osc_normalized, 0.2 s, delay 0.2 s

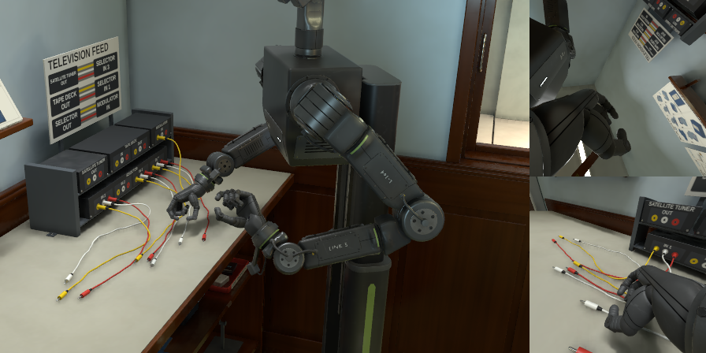R 316 -288 46, 13 53 -84, 97 -23 1, 10, tips 15 23 90, 14 56 92, 6 36 62, -8 33 55, -18 33 50. L 286 155 291, 91 3 41, 17 89 -43, 11, tips 14 -23 91, 14 -56 92, 6 -37 63, -8 -34 56, -18 -33 50. Base. Camera 481 1547 892, -20 -91 -36, -98 20 3

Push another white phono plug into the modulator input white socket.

[0.004, -0.002, -0.008, 0.000, 0.000, 0.000, 0.74, 0.000, 0.000, 0.000, 0.000, 0.000, 0.000, 0.000, 0.000, 0.000, 0.000, 0.000, 0.000, 0.000, 0.000, 0.000, 0.000, 0.000, 0.000, 0.000, 0.000, 0.000, 0.74, 0.000, 0.000, 0.000, 0.000, 0.000, 0.000, 0.000, 0.000, 0.000, 0.000, 0.000, 0.000, 0.000, 0.000, 0.000, 0.000, 0.000, 0.000]
